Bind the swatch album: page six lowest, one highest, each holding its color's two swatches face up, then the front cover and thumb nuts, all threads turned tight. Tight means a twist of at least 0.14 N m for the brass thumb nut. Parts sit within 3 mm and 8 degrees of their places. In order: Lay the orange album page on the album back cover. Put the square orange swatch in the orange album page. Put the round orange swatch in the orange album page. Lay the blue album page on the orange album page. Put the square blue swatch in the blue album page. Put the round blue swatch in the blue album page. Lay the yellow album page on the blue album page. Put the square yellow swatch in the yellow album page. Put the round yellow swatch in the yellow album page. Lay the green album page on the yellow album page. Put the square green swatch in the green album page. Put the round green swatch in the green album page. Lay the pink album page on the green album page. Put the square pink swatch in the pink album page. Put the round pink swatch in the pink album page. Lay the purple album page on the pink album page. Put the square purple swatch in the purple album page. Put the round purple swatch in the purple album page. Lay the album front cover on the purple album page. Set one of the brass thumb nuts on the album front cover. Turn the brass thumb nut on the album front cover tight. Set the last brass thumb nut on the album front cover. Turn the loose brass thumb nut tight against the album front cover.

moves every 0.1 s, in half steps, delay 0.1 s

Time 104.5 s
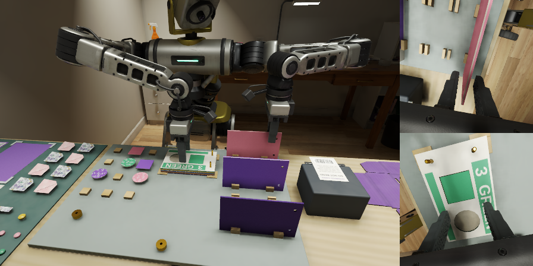C530 R478603393500600500487500401053e411524407 L548593398499600500513500599024e612538432

R407502500 L499502502500500500476
R407502500
R406504502
R405504499
R410504499e431502551
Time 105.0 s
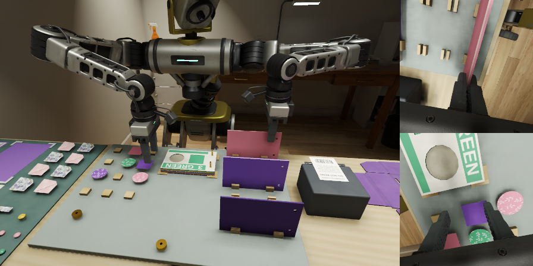C530 R449604394501600500487500401053e389525419 L548593398499600500513500599003e612538432

R422508501
R440514500
R467518500
R487516500
hold
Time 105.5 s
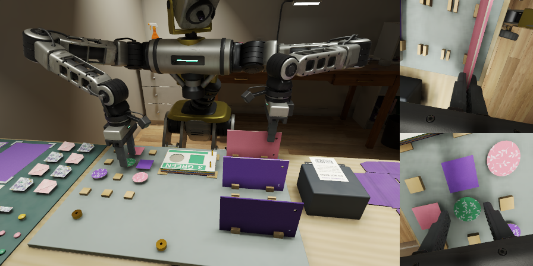C530 R438608394500600500487500401053e380527427 L548593398499600500513500599003e612538432

hold
hold
R501506498
R501510498
R500510500
R500506500
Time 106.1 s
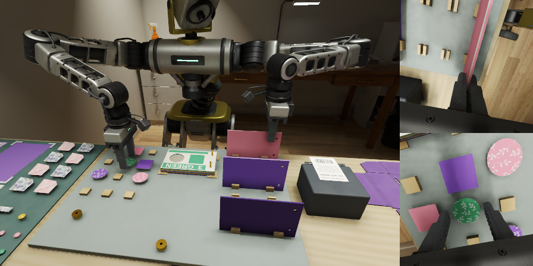C530 R439609394500600500487500401053e380528426 L548593398499600500513500599003e612538432

hold
hold
R500500500500500500482
hold
hold
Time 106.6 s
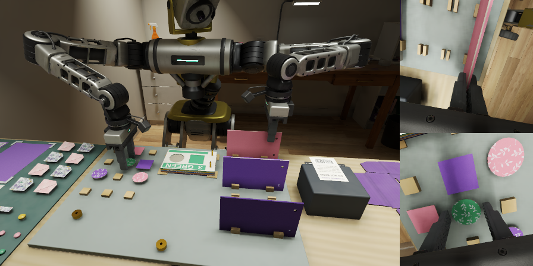C530 R439610394500600500487500401043e380528426 L548593398499600500513500599003e612538432

hold
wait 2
R500492500 L500494500
R502482501 L500488500
R513474502 L500480500
R530472501 L500470500
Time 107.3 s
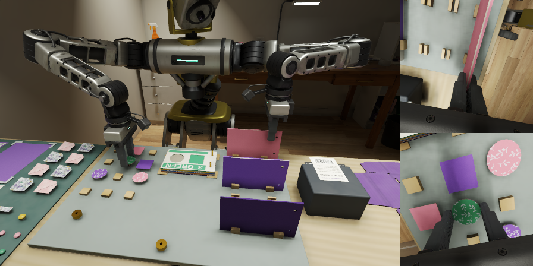C530 R441605394500600500487500401043e380527426 L548590398499600500513500599003e612537432

R556480503e539480470 L501456498
R576492503e556484456 L501442498
R584500505e565492451 L500426500
R586502506 L500418500
R586502506 L500426500e493466497
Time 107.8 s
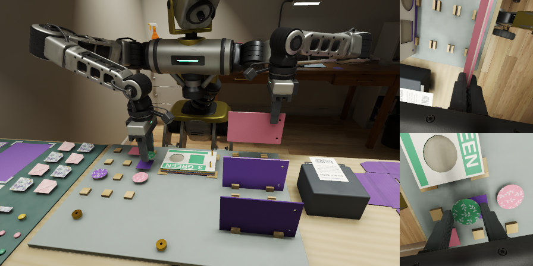C530 R460604395500600500487500401043e395524415 L548573398499600500513500599003e611533431

R582504504 L500442500503498499500
R569508504 L497468496513494502500
R551512504 L495492491522492506500
R530510501 L496500485530488508500
R513508500 L496500480533486509500
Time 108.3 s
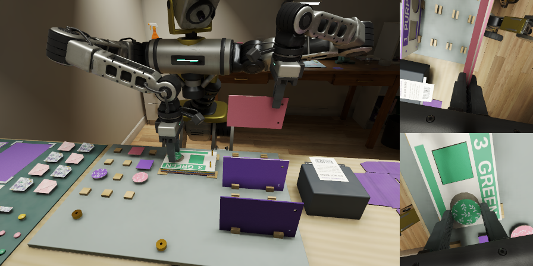C530 R476606395500600500487500401043e410526407 L548565396496599515507485599003e608527427

R503506499 L495500478533486509500
L493500477533486509500
L492498479533486509500
L495498478533486509500
L495496478532486511500
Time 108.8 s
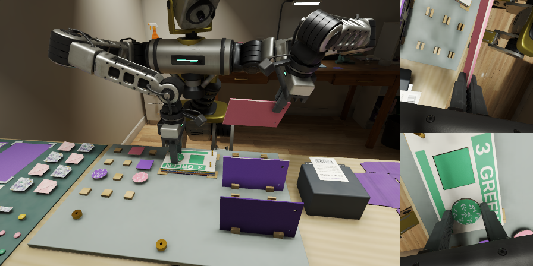C530 R476607395500600500487500401043e410526407 L546565390483588545497454589003e603525419

L494496480532488511500
L493496486531488508500
L495496491528490507500e484498479
L498498495515494505500
hold
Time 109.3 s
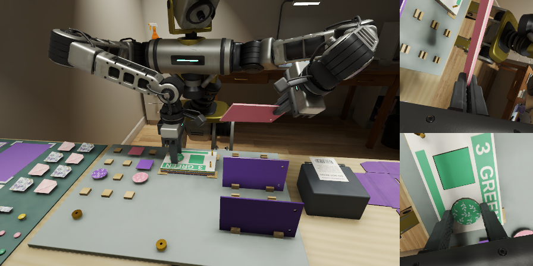C530 R476607395500600500487500401043e410526407 L545564386472572563493433574003e599525412

hold
R500500500498500499510
R500500500498500499507
hold
hold
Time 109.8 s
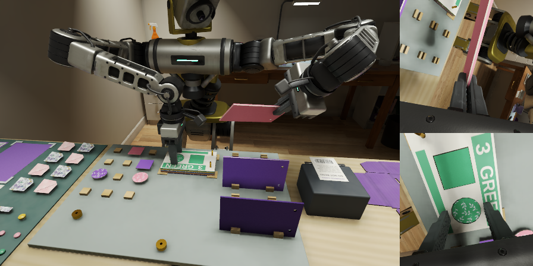C530 R476607395500600500487500401050e410526407 L545564386472572563493433574003e599525412

hold
hold
R500486500 L498500504514494502500
R500470500502498501540 L496500505526490506500
R501444503502488501540e497468512 L493500505530488508500
R500422504500478500540e492460516 L488500507529488509500
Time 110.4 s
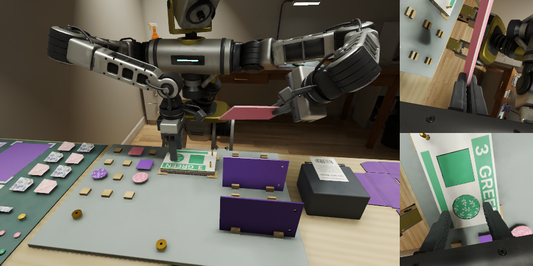C530 R476600395500600500491500400081e409522409 L544564387465561572492422562003e598527411

R500408504500470500529e489458519 L485498508531488510500
R500406504500464500500 L480498508531488508500
R500404504500462500500 L475500510530488508500
R500404504500462500500 L466500515529488509500
R502404505500462500500e503466517 L445500522529488509500
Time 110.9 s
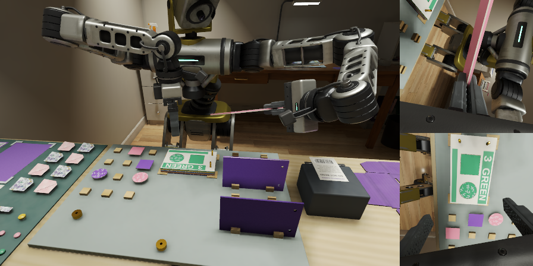C530 R477571397501600500528500404110e406512414 L536564391451532581494406533003e597531408

R509410509499462502500e513466515 L426498529530488508500
R534430516499462502500e535474501 L409498537530488508500e487506485
R559458519502462501500e555484491 L401500539529488509500e483508481
R568492519502468501500e561494485 L405502537529488509500e480514477
R562516519500476500500e554504484 L414504532528488507500e482518478
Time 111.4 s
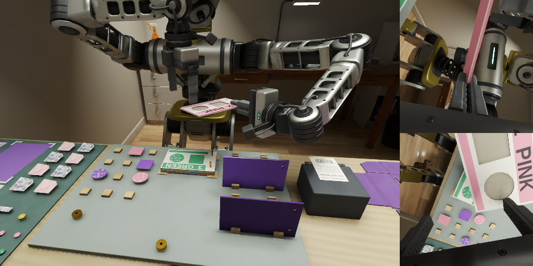C530 R488558401500600500556500417110e417506414 L514564400442507581498400508003e593534403

R542524514501486498500 L435504524518492504500e485512484
R522520506 L459504516505496503500e486506487
R506510501 L481502507
R502504501
hold
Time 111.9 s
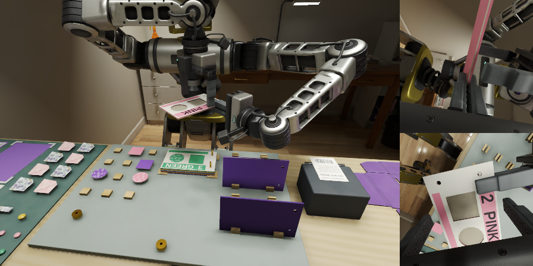C530 R494562403500600501561500421110e422508412 L504564404439500579500400500003e590536400

hold
L500500500
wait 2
R500508500
R500516500497500501500
R500516500
R500510500
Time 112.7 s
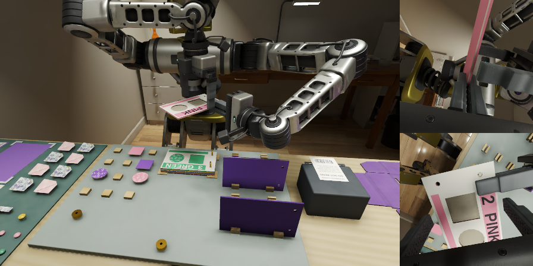C530 R494564403500600499561500421110e422508411 L504564404439500579500400500003e590536400

hold
R500502500501502498500
R500500500501502498476
R500500500500500500500
hold
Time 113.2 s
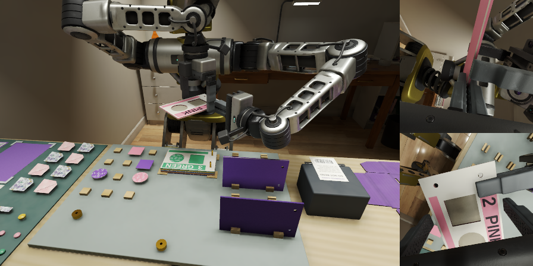C530 R494565403501600500560499420099e422509411 L504564404439500579500400500003e590536400

hold
hold
hold
L500500500500500500519
hold
hold
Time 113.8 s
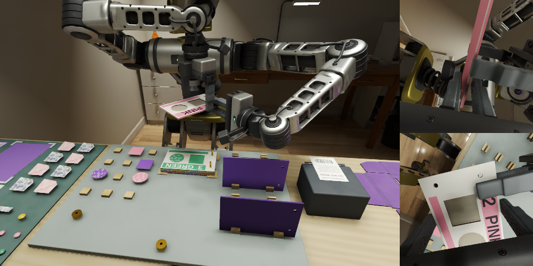C530 R494565403500600500561500421099e422509411 L504564404439500579500400500022e590536400

hold
R499498502 L516500481
R495500506 L540500448
R490510502500506500500 L554500442496502498500
R486528491500516500500 L552498465488506497500
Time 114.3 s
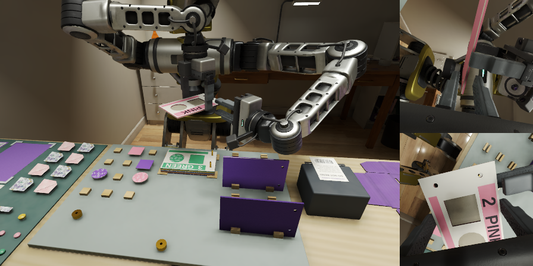C530 R492567403500600499558499418099e421509411 L512564394440502580499400502022e590536400

R483546481500524500500 L549496486480508495500
R477560474500532500500 L548498492471512491500e509474513
R477568469500538500500e485522495 L549500490467514491500e507470512
R479572470500538500500e490522493 L549498490467514491500
R493572472500538500500e503526488 L551498491465514490500
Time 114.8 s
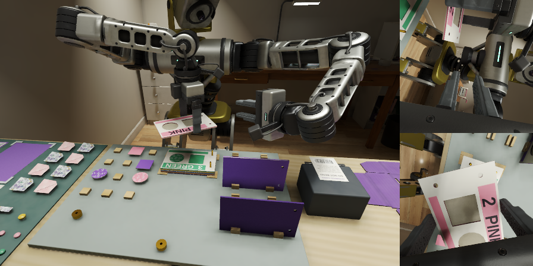C530 R487585396500600500528500404099e417515409 L526564391450530581494405531022e593530404

R512572479500538500500 L552500489465514490500
R520568485500538500500 L551500487465514490500
R520558490500538500500 L551500487465514490500
R513542495500536500500 L548498487467514491500
R505526498500528500500 L545498488467516491500
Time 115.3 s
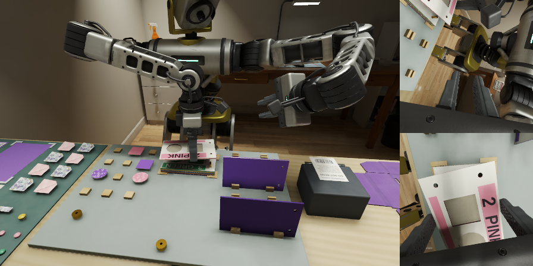C530 R491600393500600500493500400099e423523405 L540564388464560572492422561022e597526409

R500512500500518500500 L536500490469514492500
R500502500500508500500 L523502493477510493500
L513500495485506495500
hold
R500500500 L503500499
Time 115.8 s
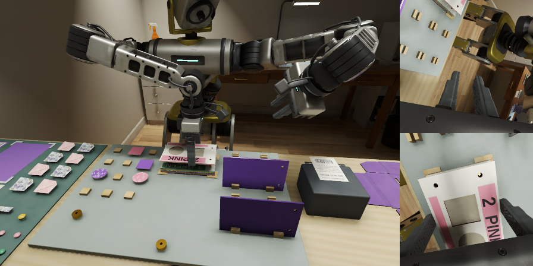C530 R491601392500600500488500401099e424523405 L545564386472572563493433574022e599525412

hold
hold
R500506500
R500512500
R500514500e503500499
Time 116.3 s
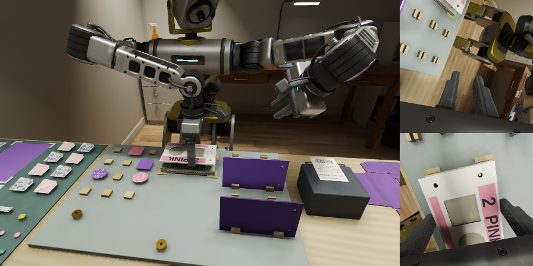C530 R491603392500600500488500401099e424524405 L545564386472572563493433574022e599525412

R500516500
R500516500
R500516500
R500510500
R500506500
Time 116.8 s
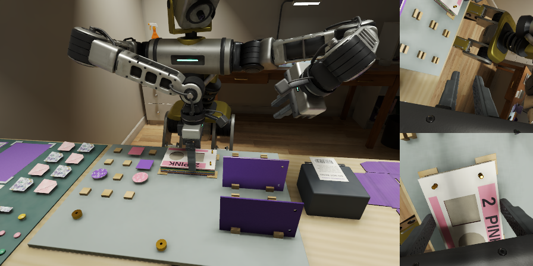C530 R491606392500600500488500401099e425525404 L545564386472572563493433574022e599525412

R500502500498500499500
hold
R500500500
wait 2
R500500500500500500510
R500500500500500500509
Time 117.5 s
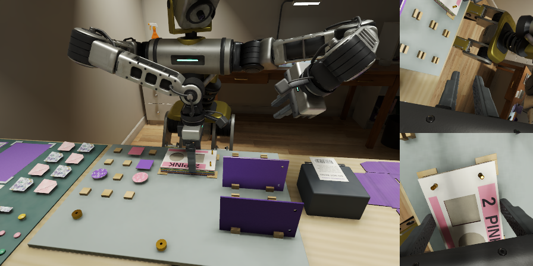C530 R491607392500600500488500401109e425526404 L545564386472572563493433574022e599525412

hold
hold
R500494500 L499506493494502499500
R500486500 L496514480482508496500
R489482504 L495522469473512492500e486484491
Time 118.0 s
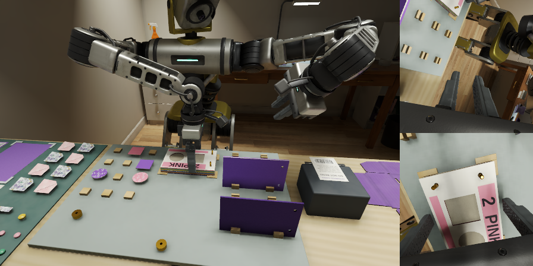C530 R491605393500600500488500401108e424525404 L544566383476578558495440580022e598524412

R473482509 L494528457469512492500
R452488517 L494532453467512491500
R430496522e431482520 L493534450465514490500
R414502528502502501460e421484527 L492534452465514490500
R410502530502502501460e418488532 L493536455465514490500
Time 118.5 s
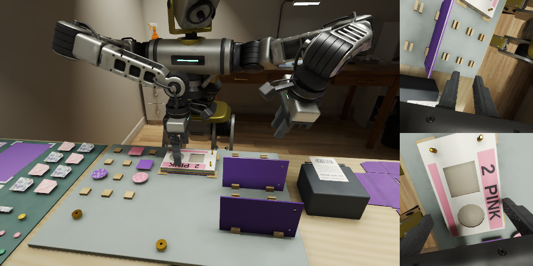C530 R473603398500600500487500401080e410521409 L542575370489594532502468595022e594522409

R413502529500500500460e418492538 L497540461465514490500
R411504528500500500484e421496544 L499540471464514492500
R411504528 L501532480466512493500
R412504531 L502522487470510492500
R419506526 L501512494478508494500
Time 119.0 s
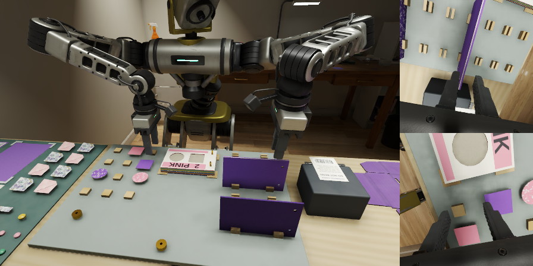C530 R449604407501600500487500401052e386521423 L542584364499600502512498599022e596523410

R434514522
R456518514501500503500 L501500498
R479516508 L501500498500500500500
R495512502
hold
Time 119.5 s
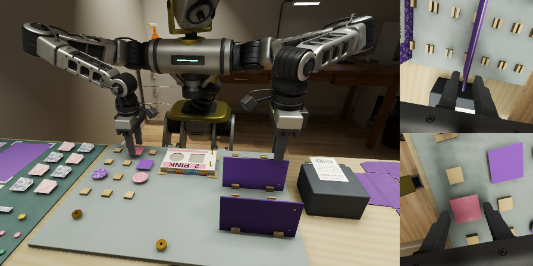C530 R441608410500600500487500401052e378524430 L542584364500600500513500599022e597523411

hold
hold
R498504499 L500514500
R498508499 L502528501
R500510500 L502534501
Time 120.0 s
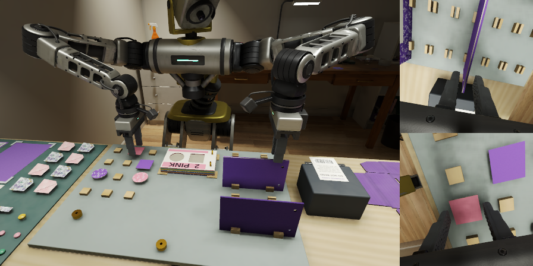C530 R441609410500600500487500401052e378524430 L542588364500600500513500599022e597524410

R500506500 L499534502
L500530500
L500522500
hold
hold
